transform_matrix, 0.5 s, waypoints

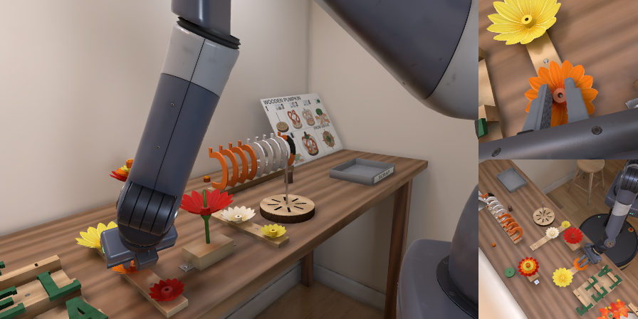R 610 -61 836, 56 -41 -72, -58 -82 1, 19. Base. Camera 225 345 1154, 36 -90 -25, -93 -36 -4
matrix: 0.592 -0.577 0.563 0.610 -0.410 -0.817 -0.406 -0.061 0.694 0.010 -0.720 0.836; gripper: 0.019
base: 0.000 0.000 0.000

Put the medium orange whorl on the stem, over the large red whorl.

matrix: 0.591 -0.576 0.565 0.610 -0.412 -0.818 -0.403 -0.063 0.694 0.005 -0.720 0.837; gripper: 0.013
